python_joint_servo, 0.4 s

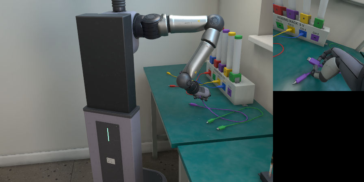R joints 108 71 -48 129 -50 92 45, 112 -394 48, 52 18 -84, 35 -94 1, 6, tips 15 25 91, 15 50 92, 6 37 55, -8 35 49. Torso joints 817. Base. Camera -1225 -650 653, 84 38 -38, 39 -92 -5
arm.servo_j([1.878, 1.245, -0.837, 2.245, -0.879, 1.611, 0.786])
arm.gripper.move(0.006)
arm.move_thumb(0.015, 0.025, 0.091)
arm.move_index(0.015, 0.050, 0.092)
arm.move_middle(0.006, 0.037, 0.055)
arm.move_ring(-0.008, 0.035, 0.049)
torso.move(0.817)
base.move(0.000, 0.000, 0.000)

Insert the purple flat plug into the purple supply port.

arm.servo_j([2.125, 1.200, -0.715, 2.391, -0.224, 1.497, 0.876])
arm.gripper.move(0.000)
arm.move_thumb(0.015, 0.028, 0.089)
arm.move_index(0.016, 0.047, 0.091)
